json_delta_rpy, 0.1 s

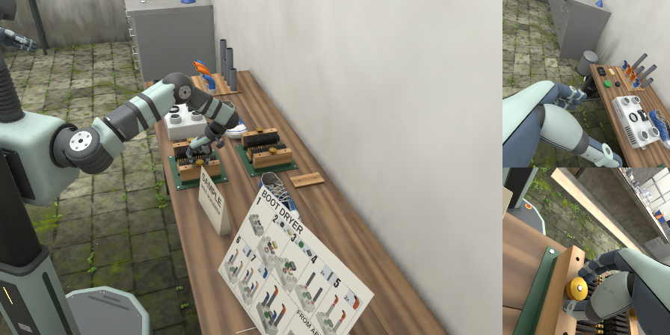R 463 -335 92, 0 0 -100, -21 98 0, 36, tips 13 15 105, 20 64 106, 5 63 105, -8 34 55. L 479 312 449, 36 -84 -42, -77 -52 38, 81, tips 13 10 103, 18 -89 104, 3 -89 105, -11 -90 102. Base. Camera -663 -907 967, 77 25 -59, 32 -95 1

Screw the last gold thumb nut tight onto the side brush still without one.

{"right": {"position": {"x": 0.3, "y": -0.6, "z": -0.1}, "rotation": {"roll": 0.1, "pitch": -0.3, "yaw": 12.1}}}
